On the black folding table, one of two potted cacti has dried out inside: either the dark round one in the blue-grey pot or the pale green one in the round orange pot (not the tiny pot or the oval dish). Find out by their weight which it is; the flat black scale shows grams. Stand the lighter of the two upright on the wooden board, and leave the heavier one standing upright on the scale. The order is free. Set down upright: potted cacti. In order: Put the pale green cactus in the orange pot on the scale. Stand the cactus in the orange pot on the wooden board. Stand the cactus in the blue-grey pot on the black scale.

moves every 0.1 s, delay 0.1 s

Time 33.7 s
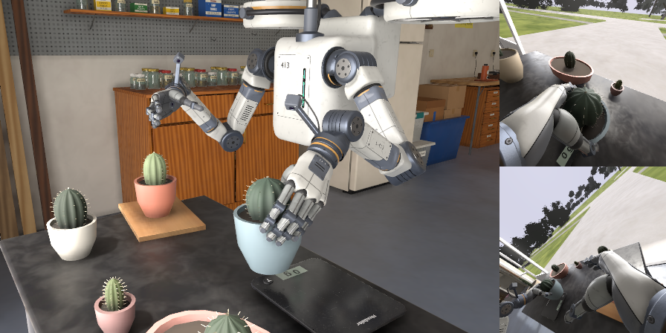C515 R456537522560523423421502439096t515488623i521606624m504606625r487607622l472604602e484571610 L511566422436577503505500600096t513507622i521382615m503384619r487387618l472390598e588561487

L543499478499488499500t503466502i500517506r501508503
L539501480499489500500
L531505485500491500500
L522508489500494499500t504465502r501506502
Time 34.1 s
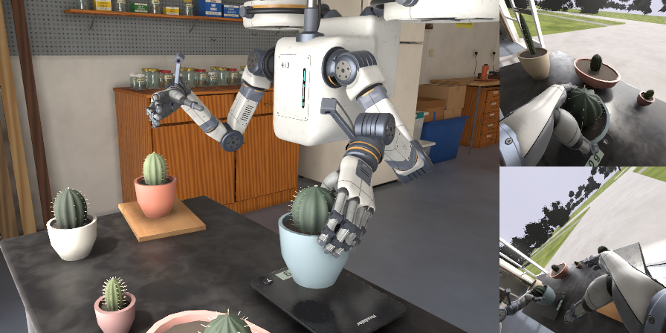C515 R456537522560523423421502439096t515488623i521606624m504606625r487607622l472604602e484571610 L528567413436577492488501599096t513508622i521383616m503385620r487387618l472390598e594560490

L512512495500497499500e505502506
L506514498e503503506
L502511500499499500500e501503505
L500507500
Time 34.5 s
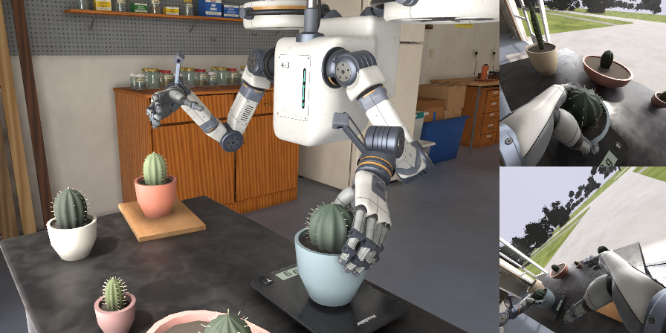C515 R456537522560523423421502439096t515488623i521606624m504606625r487607622l472604602e484571610 L533574410437577490484500599096t514508622i521383616m503385620r487387618l472390598e595562493

hold
L501500501
hold
hold
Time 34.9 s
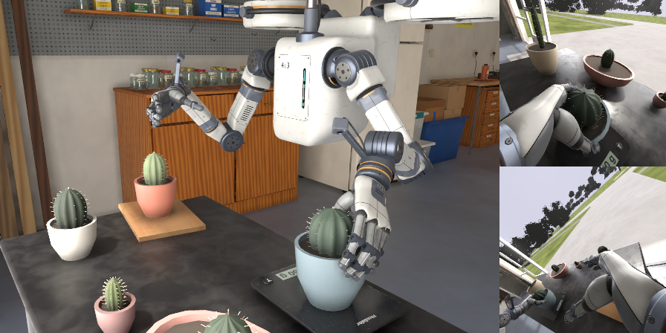C515 R456537522560523423421502439096t515488623i521606624m504606625r487607622l472604602e484571610 L533575410437577489484501599096t515508623i521382616m503385620r487387618l472390598e595562494

L499502501t501474502i500512504m501511502r500504501
Lt500491502i500504502m500504501r500502501l500499500
Lt500502499i500498499m500499499r500499499l500499499
Lt500504498i500497497m500497497r500496498l500497498
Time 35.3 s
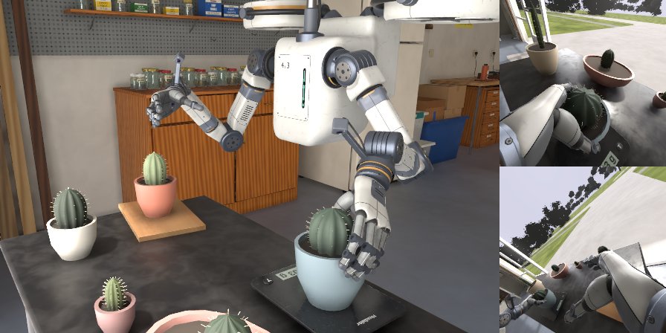C515 R456537522560523423421502439096t515488623i521606624m504606625r487607622l472604602e484571610 L533575410437577489484501599096t516508623i521382615m503385620r486387618l472390598e595562494

Lt500505498i500495496m500495496r500495497l500495496
Lt501518492i500491492m501487489r501487490l498487487
Lt501524486i501490492m501487490r501489491
Lt499518488i501491493m501492494r501492493l499494493
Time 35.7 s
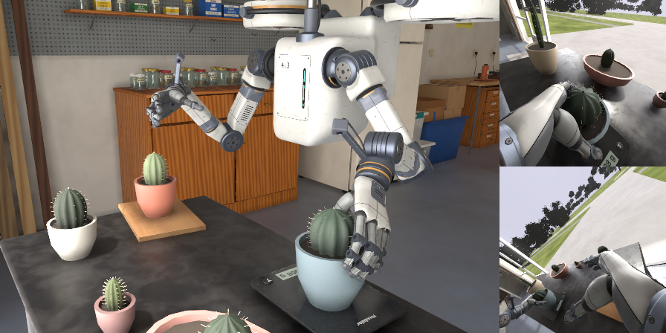C515 R456537522560523423421502439096t515488623i521606624m504606625r487607622l472604602e484571610 L533575410437577489484501599096t517523618i521374609m503374611r487377611l471379589e595562494

Lr500495495l499497496
Lt499502497i500497498
L500499500i500499500l500499499
L504494500i500500501
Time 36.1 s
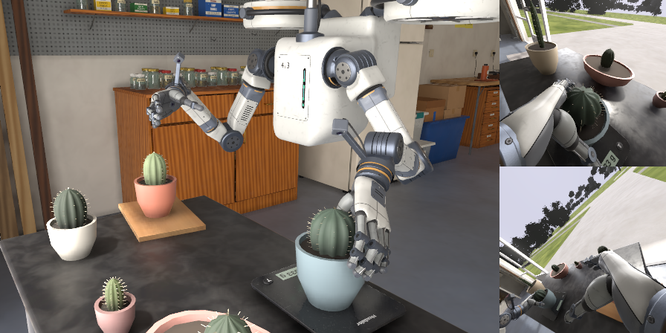C515 R456537522560523423421502439096t515488623i521606624m504606625r487607622l472604602e484571610 L533575410437577489484501599096t515536607i521366603m504369608r487370604l469375583e595562494

L510488500i500502502
L518479501500500499500i500504503
L525470501
L530464501
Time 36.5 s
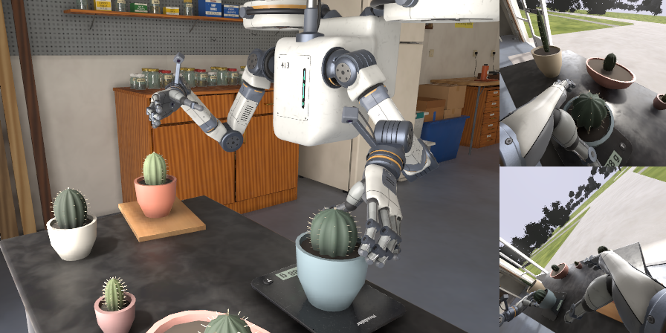C515 R456537522560523423421502439096t515488623i521606624m504606625r487607622l472604602e484571610 L538569411437577489484501599096t515536606i521369606m504369608r487370604l469375583e598561494

L532461501
L530463501
L527466501
L520476500
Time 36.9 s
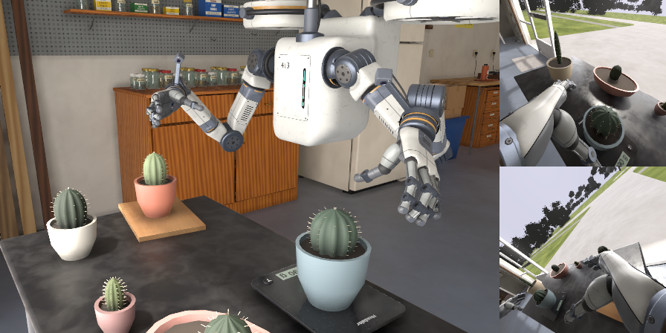C515 R456537522560523423421502439096t515488623i521606624m504606625r487607622l472604602e484571610 L552553411437577489484501599096t515536606i521370607m504369608r487370604l469375583e604555492

L514484500
L507492500
hold
hold
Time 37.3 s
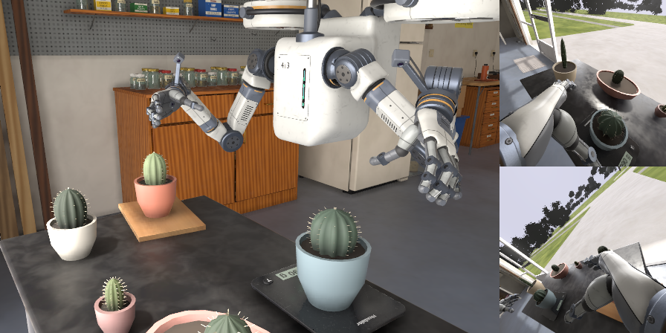C515 R456537522560523423421502439096t515488623i521606624m504606625r487607622l472604602e484571610 L557547412437577489484501599096t515536606i521370607m504369608r487370604l469375583e606552491

hold
hold
hold
hold
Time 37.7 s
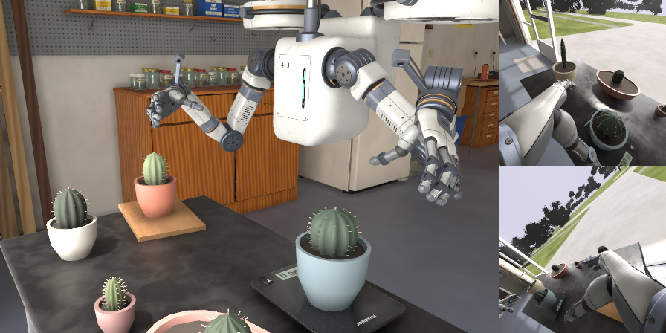C515 R456537522560523423421502439096t515488623i521606624m504606625r487607622l472604602e484571610 L557547411437577489484501599096t515536606i521370607m504369608r487370604l469375583e606552490

hold
hold
hold
hold
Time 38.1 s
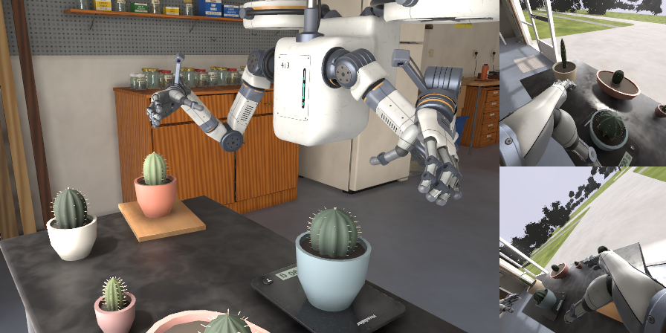C515 R456537522560523423421502439096t515488623i521606624m504606625r487607622l472604602e484571610 L557547411437577489484501599096t515536606i521370607m504369608r487370604l469375583e606552490

done
